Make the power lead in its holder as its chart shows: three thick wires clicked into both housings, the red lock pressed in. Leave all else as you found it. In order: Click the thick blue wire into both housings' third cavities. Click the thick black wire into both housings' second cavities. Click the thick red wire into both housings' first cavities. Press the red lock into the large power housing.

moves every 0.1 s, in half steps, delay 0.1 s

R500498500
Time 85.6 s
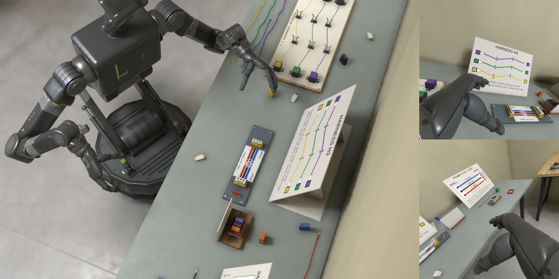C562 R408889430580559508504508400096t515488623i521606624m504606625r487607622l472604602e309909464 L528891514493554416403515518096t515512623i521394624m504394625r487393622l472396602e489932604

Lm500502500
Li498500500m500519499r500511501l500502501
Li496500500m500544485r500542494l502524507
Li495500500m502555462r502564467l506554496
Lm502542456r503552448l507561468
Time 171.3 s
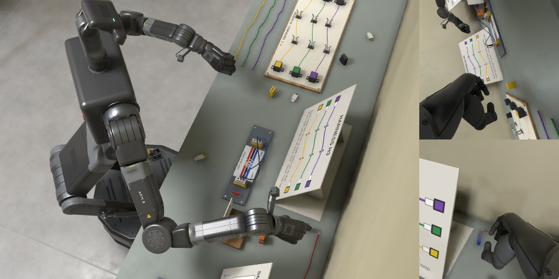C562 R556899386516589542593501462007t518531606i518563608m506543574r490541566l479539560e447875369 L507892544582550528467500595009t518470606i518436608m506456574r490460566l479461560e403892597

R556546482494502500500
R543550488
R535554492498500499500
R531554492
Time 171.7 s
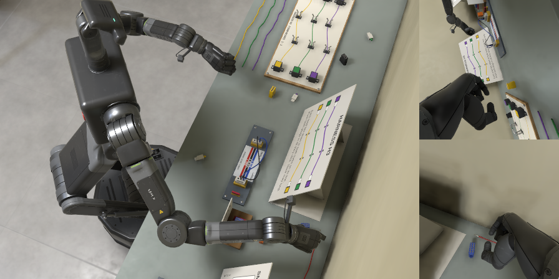C562 R567908382516591539592500462007t518531606i518563608m506543574r490541566l479539560e458875374 L507892544582550528467500595009t518470606i518436608m506456574r490460566l479461560e403892597

R528554493
R525546496
R518534498
R509518499
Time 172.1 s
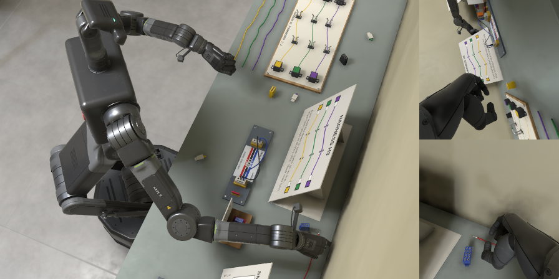C562 R573920380516591539592500462007t518531606i518563608m506543574r490541566l479539560e465878381 L507892544582550528467500595009t518470606i518436608m506456574r490460566l479461560e403892597

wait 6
R499496502
hold
hold
R499498502
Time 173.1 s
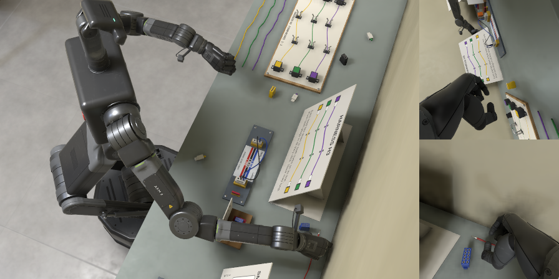C562 R574922379516591539592500462007t518531606i518563608m506543574r490541566l479539560e466878383 L507892544582550528467500595009t518470606i518436608m506456574r490460566l479461560e403892597

hold
R502504505
R508518512500498500500
R512528515
R510528514500498500500
R505524508
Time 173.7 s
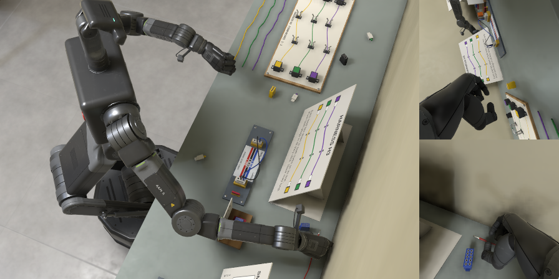C562 R575925381516591539593500462007t518531606i518563608m506543574r490541566l479539560e469879385 L507892544582550528467500595009t518470606i518436608m506456574r490460566l479461560e403892597

R502524505
R501516503
R501508503i500501500
hold
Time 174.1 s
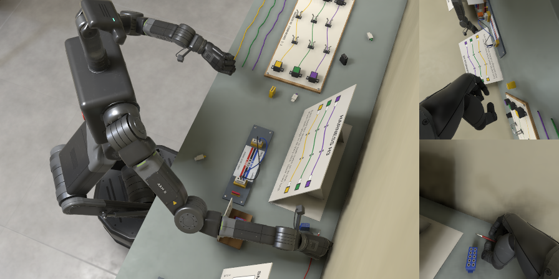C562 R576931382516591539593500463007t518531606i518562607m506543574r490541566l479539560e470880388 L507892544582550528468500595009t518470606i518436608m506456574r490460566l479461560e403892597

R499502502500498500500i500502500
Ri500502501
hold
Rt499500501
